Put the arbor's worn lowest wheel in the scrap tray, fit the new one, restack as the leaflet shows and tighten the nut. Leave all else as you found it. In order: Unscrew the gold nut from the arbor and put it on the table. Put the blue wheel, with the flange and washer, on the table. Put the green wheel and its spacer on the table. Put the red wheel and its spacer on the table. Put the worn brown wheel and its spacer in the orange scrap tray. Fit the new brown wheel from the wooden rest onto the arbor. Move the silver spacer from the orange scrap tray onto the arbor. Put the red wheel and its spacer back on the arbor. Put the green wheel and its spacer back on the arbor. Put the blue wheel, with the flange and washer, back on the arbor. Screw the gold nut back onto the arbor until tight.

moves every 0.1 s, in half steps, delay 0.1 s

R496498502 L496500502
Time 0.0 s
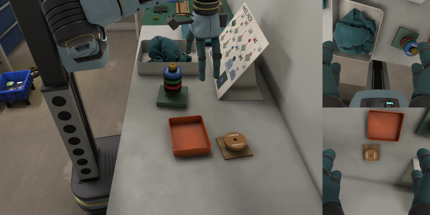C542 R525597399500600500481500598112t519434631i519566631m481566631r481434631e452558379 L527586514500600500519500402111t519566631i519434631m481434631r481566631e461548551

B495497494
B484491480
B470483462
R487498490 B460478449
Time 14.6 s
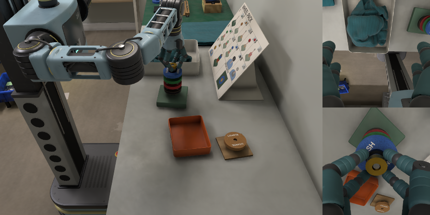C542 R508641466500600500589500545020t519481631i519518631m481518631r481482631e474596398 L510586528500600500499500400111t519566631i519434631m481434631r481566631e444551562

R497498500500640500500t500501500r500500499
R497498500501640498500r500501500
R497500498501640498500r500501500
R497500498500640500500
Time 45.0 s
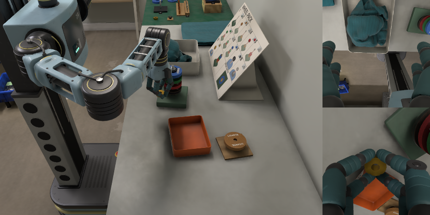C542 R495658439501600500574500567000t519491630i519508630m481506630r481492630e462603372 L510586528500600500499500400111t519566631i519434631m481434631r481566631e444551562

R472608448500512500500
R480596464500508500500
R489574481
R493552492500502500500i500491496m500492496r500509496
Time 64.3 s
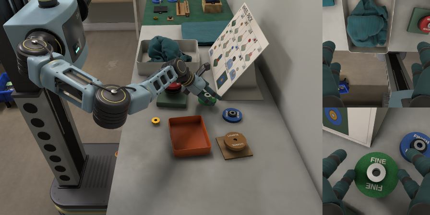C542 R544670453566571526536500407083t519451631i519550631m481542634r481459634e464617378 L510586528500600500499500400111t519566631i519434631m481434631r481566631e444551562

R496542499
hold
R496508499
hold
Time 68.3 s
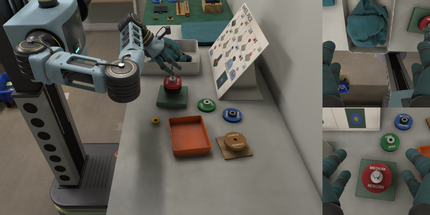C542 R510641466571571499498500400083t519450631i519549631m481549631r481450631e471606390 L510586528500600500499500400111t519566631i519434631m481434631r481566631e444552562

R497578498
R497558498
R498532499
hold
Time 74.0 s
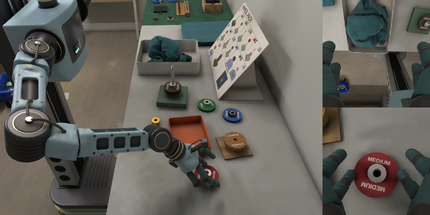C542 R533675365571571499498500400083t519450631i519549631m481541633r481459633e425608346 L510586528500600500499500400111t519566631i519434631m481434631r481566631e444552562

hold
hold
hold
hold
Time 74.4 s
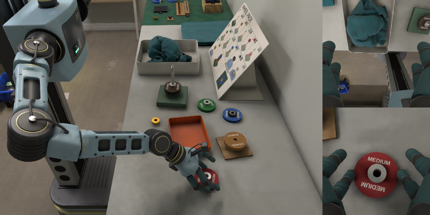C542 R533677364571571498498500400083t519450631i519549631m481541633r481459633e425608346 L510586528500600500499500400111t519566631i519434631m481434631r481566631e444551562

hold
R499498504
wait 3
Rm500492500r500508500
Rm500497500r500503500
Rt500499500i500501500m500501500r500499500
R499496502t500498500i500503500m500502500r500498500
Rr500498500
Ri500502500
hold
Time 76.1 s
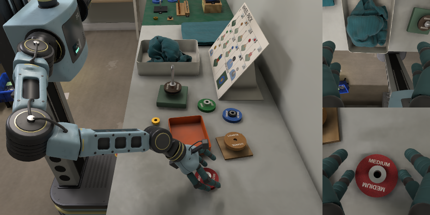C542 R533674365571571498498500400074t519454632i519545632m481542632r481459632e425608346 L510586528500600500499500400111t519566631i519434631m481434631r481566631e444552562

R484438566i500507499
R479430590
R475428604
R473428613
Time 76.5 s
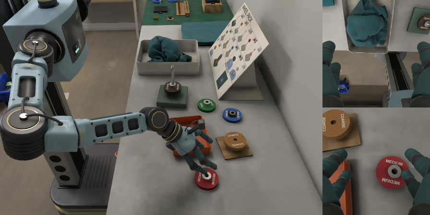C542 R530664376571571498498500400082t519451631i519549631m481549632r481451631e424606346 L510586528500600500499500400111t519566631i519434631m481434631r481566631e444552562

R472432618
R471434619
R473436620
R472438622e564496524
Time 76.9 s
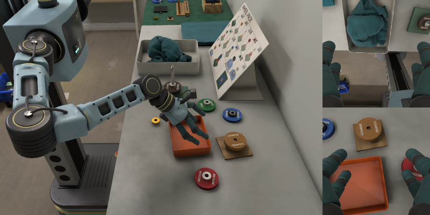C542 R526652396571570498498500400082t519451631i519550631m481549631r481451631e428606347 L510586528500600500499500400111t519566631i519434631m481434631r481566631e444552562

R470442624
R470444624
R470448624
R469450625
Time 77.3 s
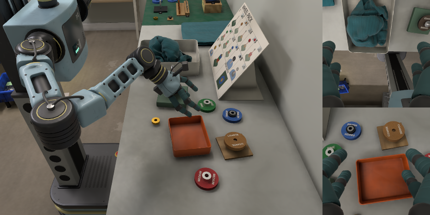C542 R521642416571571498498500400082t519451631i519550631m481549631r481451631e439605352 L510586528500600500499500400111t519566631i519434631m481434631r481566631e444552562

R471454626
R470458628e593486582
R468462630
R468470630
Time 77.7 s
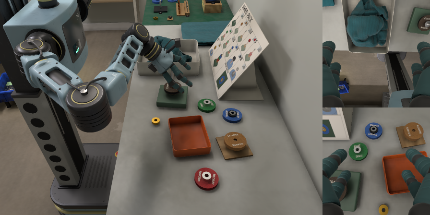C542 R516635438571571498498500400082t519451631i519550631m481549631r481451631e455604364 L510586528500600500499500400111t519566631i519434631m481434631r481566631e444552562

R468480627
R468488620
R474496599
R481502571
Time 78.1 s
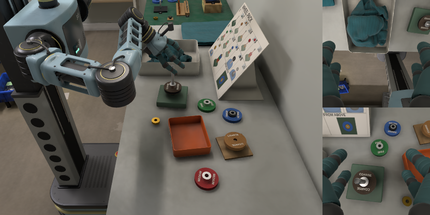C542 R511631459571571498498499400082t519451631i519550631m481549631r481451631e468602382 L510586528500600500499500400111t519566631i519434631m481434631r481566631e444552562

R487502540
hold
hold
R498500499
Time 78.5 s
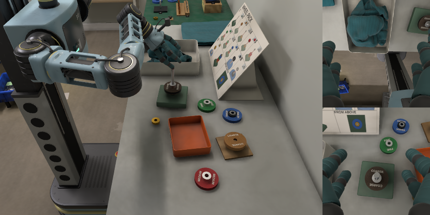C542 R509632466571571498498499400082t519451631i519550631m481549631r481451631e472602392 L510586528500600500499500400111t519566631i519434631m481434631r481566631e444552562

hold
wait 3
R498498496
hold
hold
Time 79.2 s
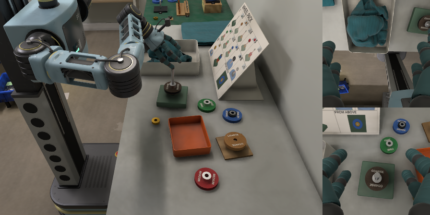C542 R509632466571571498498500400082t519451631i519550631m481549631r481451631e472602392 L510586528500600500499500400111t519566631i519434631m481434631r481566631e444552562

hold
R497522498
R497548498
R497582498
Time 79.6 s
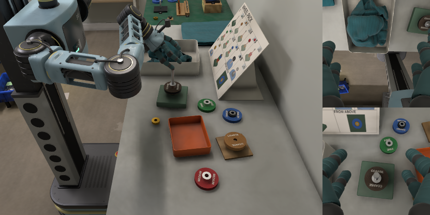C542 R509634466571571498498500400082t519451631i519550631m481549631r481451631e472602391 L510586528500600500499500400111t519566631i519434631m481434631r481566631e444552562

R498606499
R498620499
R496620499
R496602499
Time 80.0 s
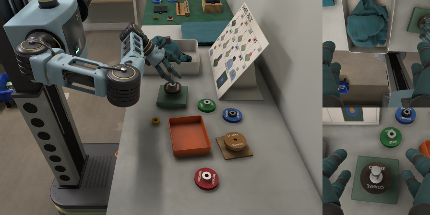C542 R510651466571571498498499400082t519451631i519550631m481549631r481451631e471609391 L510586528500600500499500400111t519566631i519434631m481434631r481566631e444552562

R496576499
R496544499
hold
hold
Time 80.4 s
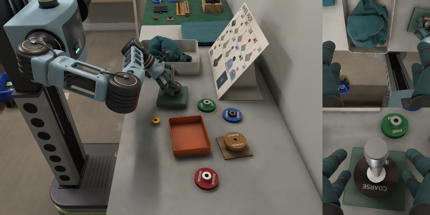C542 R509664466571571498498500400082t519451631i519550631m481549631r481451631e470616391 L510586528500600500499500400111t519566631i519434631m481434631r481566631e444552562

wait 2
Rm500485501r500515501
Rm500483501r500517501
Rm500486501r500514501
Rm500487501r500513501
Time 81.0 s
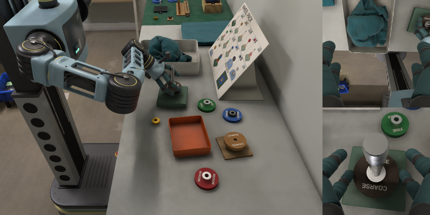C542 R509664466571571498498500400082t519451631i519550631m481542632r481458632e470616391 L510586528500600500499500400111t519566631i519434631m481434631r481566631e444552562

Rm500486500r500514500
hold
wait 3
R498474499
R498446499
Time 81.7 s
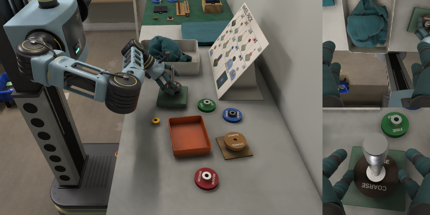C542 R509664466571571498498500400082t519451631i519550631m481541633r481458633e470616391 L510586528500600500499500400111t519566631i519434631m481434631r481566631e444552562

R498416499
R498402499
R498394499
R500392500500500500500
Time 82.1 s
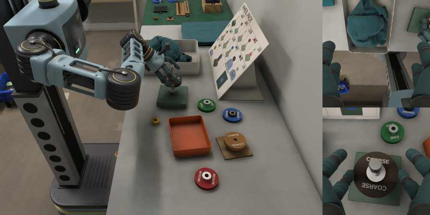C542 R509653466571571498498500400082t519451631i519550631m481541633r481458633e471611390 L510586528500600500499500400111t519566631i519434631m481434631r481566631e444552562

R500396500
R500404497
R502428484500498500500
R506456466500494500500
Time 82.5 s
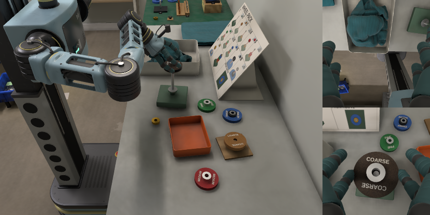C542 R509635466571571499498500400082t519451631i519550631m481541633r481458633e472603391 L510586528500600500499500400111t519566631i519434631m481434631r481566631e444552562

R511482443500492500500
R516500424500490500500
R517514412500488500500
R518522411500488500500
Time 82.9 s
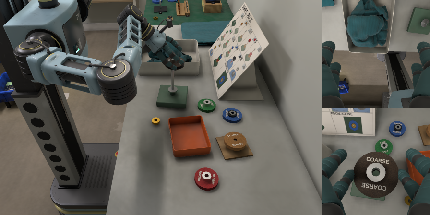C542 R511630458570571502502500400082t519451631i519550631m481541633r481458633e468601382 L510586528500600500499500400111t519566631i519434631m481434631r481566631e444552562

R517528412500488500500
R517532415500488500500
R516536417500488500500
R515540418500490500500
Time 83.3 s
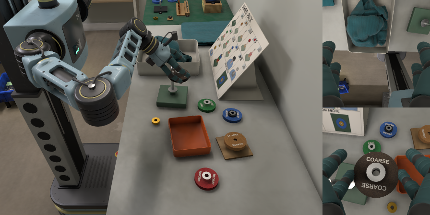C542 R515635443570571507510500400082t519451631i519550631m481541633r481458633e457604366 L510586528500600500499500400111t519566631i519434631m481434631r481566631e444552562

R515544421500490500500
R515548421498490499500
R516552424498490499500
R513554427500490500500
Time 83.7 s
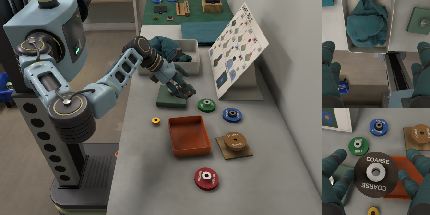C542 R518642430569571512516500401082t519451631i519550631m481541633r481458633e445606355 L510586528500600500499500400111t519566631i519434631m481434631r481566631e444552562

R512558431500490500500
R512562436500490500500
R512568439500492500500
R511568443500492500500
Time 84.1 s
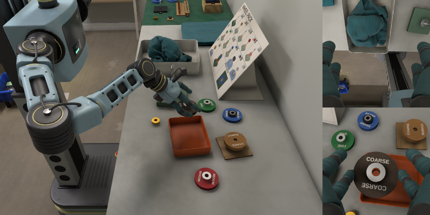C542 R521652418569571516522500403082t519451631i519550631m481541633r481458633e435608350 L510586528500600500499500400111t519566631i519434631m481434631r481566631e444552562

R508560453500494500500
R504548465
R500530480498498499500
R499514492
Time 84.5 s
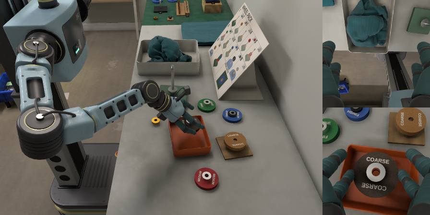C542 R523663409568571519526500403082t519451631i519550631m481541633r481458633e430609348 L510586528500600500499500400111t519566631i519434631m481434631r481566631e444552562

hold
hold
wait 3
R499496504
hold
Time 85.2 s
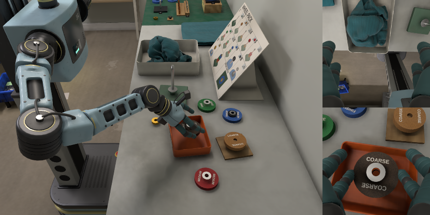C542 R523665408568571518527500404082t519451631i519550631m481541633r481458633e430609348 L510586528500600500499500400111t519566631i519434631m481434631r481566631e444552562

hold
hold
hold
R499518502500498500500e506498502
R499536502
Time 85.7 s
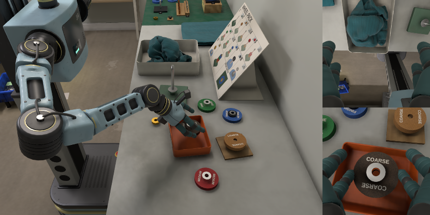C542 R523665409568571518527500404082t519451631i519550631m481541633r481458633e430609348 L510586528500600500499500400111t519566631i519434631m481434631r481566631e444552562

R499552502
R497556500
R497548500
R496532502
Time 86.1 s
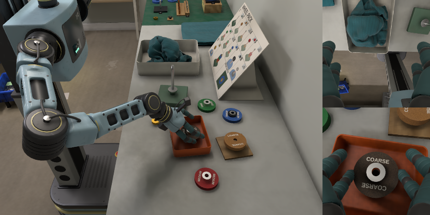C542 R523673409568571519527500404082t519451631i519550631m481541633r481458633e432611349 L510586528500600500499500400111t519566631i519434631m481434631r481566631e444551562

R496516502
hold
hold
hold
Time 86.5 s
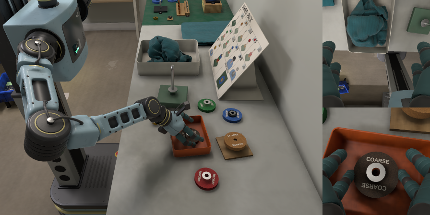C542 R523677409568571519527500404082t519451631i519550631m481541633r481458633e432612349 L510586528500600500499500400111t519566631i519434631m481434631r481566631e444551562

Rm500490500r500510500
Rm500497500r500503500
Rt500499500i500501500m500501500r500499500
Rt500498500i500502500m500502500r500498500
Rm500502500
Ri500502500r500499500
hold
R498498499
Rm500502500r500498500
Rm500504500r500496500
R499498502
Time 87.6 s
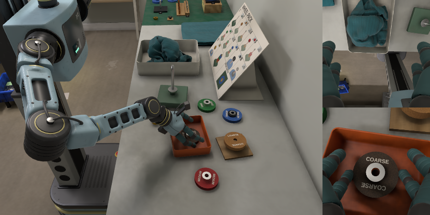C542 R523677409568571519527500404086t519449631i519552631m481544633r481455633e432612349 L510586528500600500499500400111t519566631i519434631m481434631r481566631e444551562

Rm500505499r500496499
Rt500499500r500496499
R497490500t500502500i500495501m500501499r500499499
R497476500t500512501i500480501m500484500r500516500
